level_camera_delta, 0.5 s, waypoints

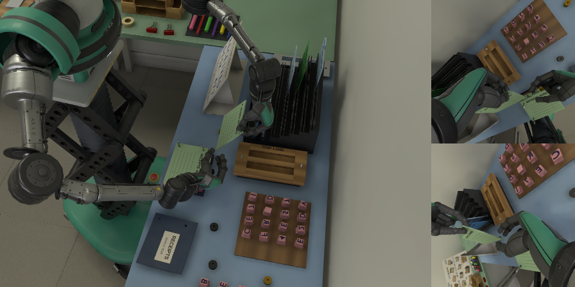R 3 1048 768, 18 3 98, 62 77 -14, 19, tips 15 30 124, 24 63 125, 6 64 125, -10 40 66, -21 39 60. L 79 986 818, -62 77 10, -76 -63 13, 0, tips 15 -40 125, 24 -54 125, 6 -55 125, -10 -43 56, -22 -41 51. Base. Camera 1184, 0 79 61, 100 0 0

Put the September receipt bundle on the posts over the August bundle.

R529490515499498478499t500500500i500500500m500499500l501500500 L501500500500500500500t502487495i498506498m500507497r500500500l501501501 B500500500
